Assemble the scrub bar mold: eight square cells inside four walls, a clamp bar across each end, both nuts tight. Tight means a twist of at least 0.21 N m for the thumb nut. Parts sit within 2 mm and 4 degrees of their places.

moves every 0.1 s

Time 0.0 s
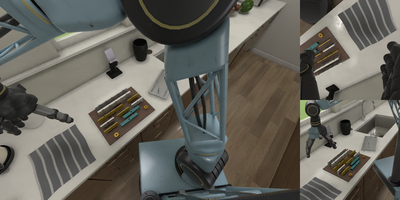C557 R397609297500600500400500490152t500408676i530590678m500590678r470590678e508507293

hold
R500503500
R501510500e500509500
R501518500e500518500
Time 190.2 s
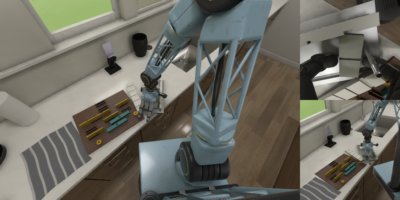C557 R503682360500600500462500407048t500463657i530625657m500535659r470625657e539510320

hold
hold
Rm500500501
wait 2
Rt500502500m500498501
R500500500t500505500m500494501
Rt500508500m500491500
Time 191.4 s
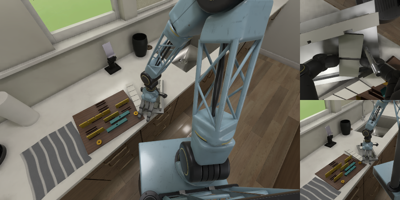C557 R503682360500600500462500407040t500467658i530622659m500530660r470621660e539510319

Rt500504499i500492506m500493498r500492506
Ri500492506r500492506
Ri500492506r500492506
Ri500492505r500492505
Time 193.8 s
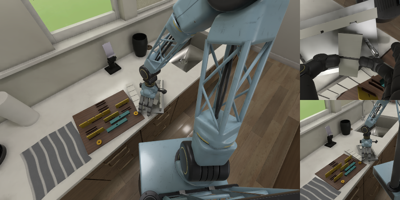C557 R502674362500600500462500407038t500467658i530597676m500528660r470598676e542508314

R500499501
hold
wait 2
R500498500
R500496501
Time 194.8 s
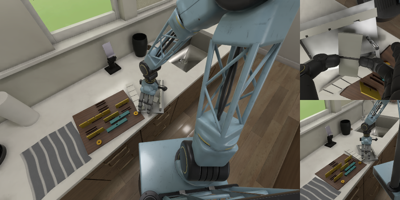C557 R502669364500600500460500408038t500467658i530597676m500528660r470598676e543506311

R503487508499510500500
R504489508500511500500
R504490508500512500500
R504492508500514500500
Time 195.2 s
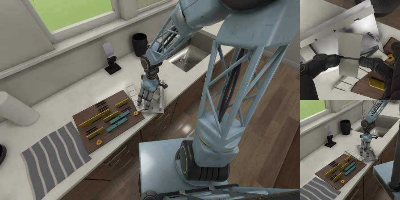C557 R504664368500600500445500416038t500467658i530597676m500528660r470598676e544505308

R505494508500515500500
R505495507500515500500
R505495507500516500500
R506496508500516499500
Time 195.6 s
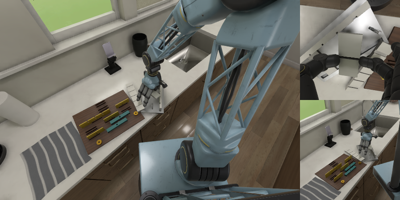C557 R506662371500600500428500431038t500467658i530597676m500528660r470598676e544504307

R507497508500516499500
R507497507501516499500
R508497506501516499500
R508498507500516498500
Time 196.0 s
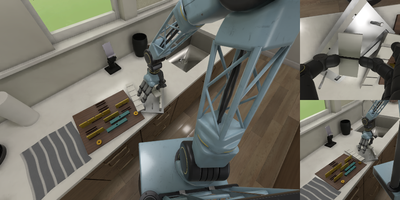C557 R509661374501600500414501449038t500467658i530597676m500528660r470597676e543504306

R510499507500516497500
R511499507500515497500
R511499507501515497500
R512499507501515497500i500499500m500495499r500499500
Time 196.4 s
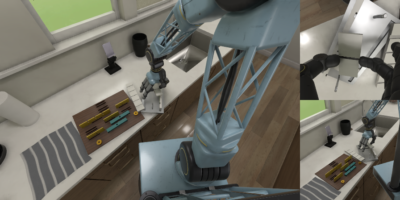C557 R513661377505600500405505469038t500467658i530597676m500528660r470597676e542505307

R512501507501516496500
R512501506500516496500
R511502506500515496500i500498500r500498501
R511503507500514496500
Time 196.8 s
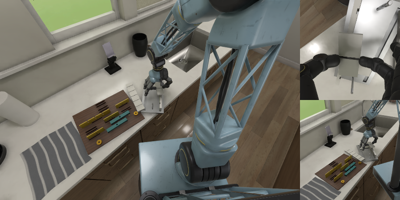C557 R518661379510599498401510490038t500467658i530595676m500528660r470596676e540505309

R511503506501514496500
R511503506501513497500
R508506504501509498500
R505509502500505498500
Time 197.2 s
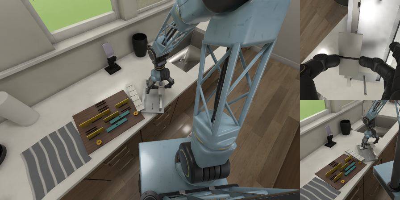C557 R522663381514599497401514506038t500467658i530594676m500528660r470594677e539507312

R501508501500502499500
R500505500500501500500
hold
hold
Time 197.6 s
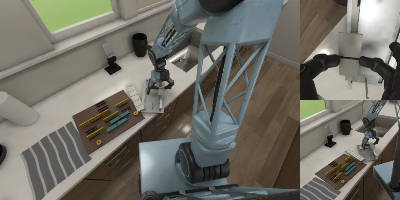C557 R522665381514599497401514507038t500467658i530594676m500528660r470594677e538508314

hold
R500501500
R501503500
R501505499
R501506499500500501500
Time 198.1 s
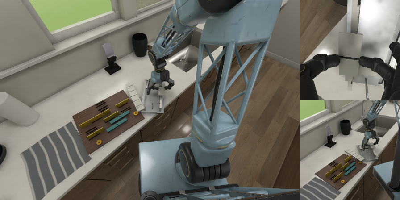C557 R523667381514599497401514507038t500467658i530594676m500528660r470594677e538508315

R501506499
R500506500
R500506500
R500506500
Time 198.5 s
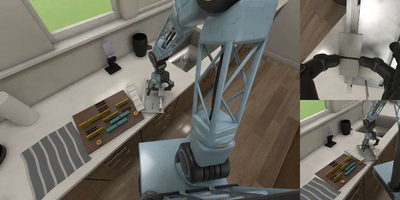C557 R523669381513599497401514507038t500467658i530594676m500528660r470594677e538509317

R501506500
hold
R500499500
hold
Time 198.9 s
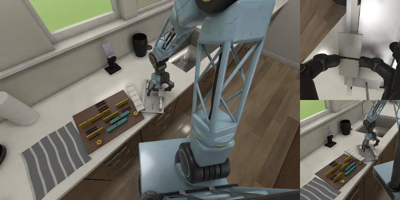C557 R523670381513599497401514507038t500467658i530594676m500528660r470594677e538509317

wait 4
Rt500503498m500497499
Rt500501500m500499500
Rt500499500m500501500
hold
Rt500498500m500501500
Rm500501500
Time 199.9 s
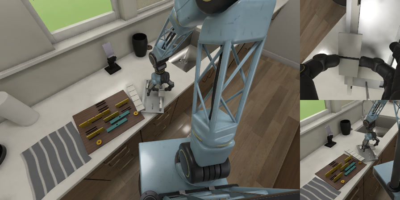C557 R523670381513599497401514507040t500467658i530594676m500530660r470594677e538509317

R500500500t500496500i500502499m500504500r500502499
Rt500494503i500513494m500508504r500514493
Rt500495503i500517491r500520488
Rt500497503i500521488r500521487
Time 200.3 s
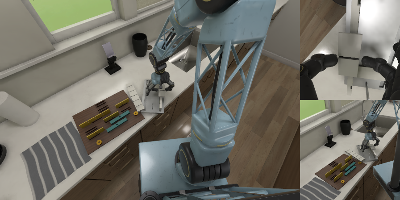C557 R523670381513599497401514507051t500462660i530604671m500536663r470605671e538509317

Ri500518488r500517488
Ri500513490r500512491
Ri500507494r500507494
Ri500503497
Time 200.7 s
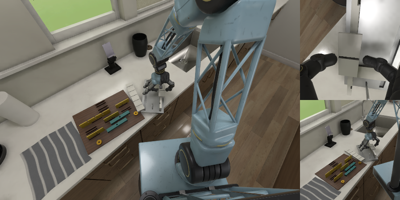C557 R523670381513599497401514507053t500461662i530620661m500537664r470623659e538509317

Rt500500501i500505496r500502498
Rr500502498
hold
R500498500r500503497
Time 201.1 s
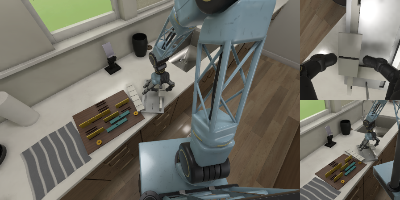C557 R523670381513599497401514507054t500461663i530625657m500537664r470622659e538509317

R500493500
R500485500
R500474499t500500499
R500468499
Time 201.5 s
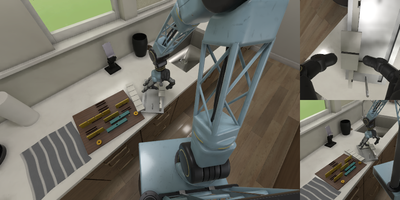C557 R523662381513599497401513507054t500461663i530625657m500537664r470622659e539507313

R500473500
R500483500
R500493501
hold
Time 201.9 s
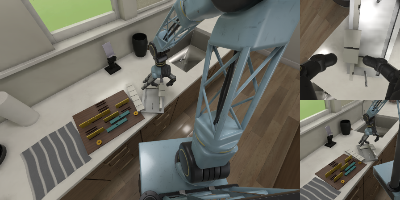C557 R523656381513599497401513507054t500461662i530625657m500537664r470622659e540504307

hold
hold
Rt500499501i500499501m500501501
Rt500490508i500493506m500509508r500497502
Rt500473515i500482513m500527514r500486510
